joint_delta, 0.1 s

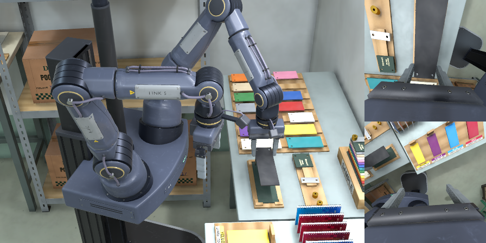R joints -19 0 -4 97 -19 89 17, 358 -227 313, 0 0 -100, 0 -100 0, 110. L joints -9 35 8 105 -32 50 -31, 440 115 75, 0 0 -100, -94 -35 0, 57. Torso joints 490. Base. Camera 651 -1148 1170, -29 74 -61, 94 34 -4

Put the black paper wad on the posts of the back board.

R500501500499500500500500 L502519492506489475508490 B500500500
